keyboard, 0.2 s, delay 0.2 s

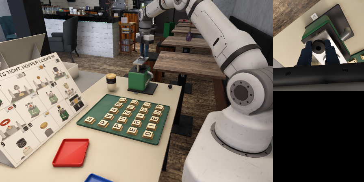R 52 300 1065, 0 100 1, 67 1 -75, 25. Base. Camera 500, 1 46 89, 100 -2 0

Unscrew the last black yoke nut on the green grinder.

> q25 x10
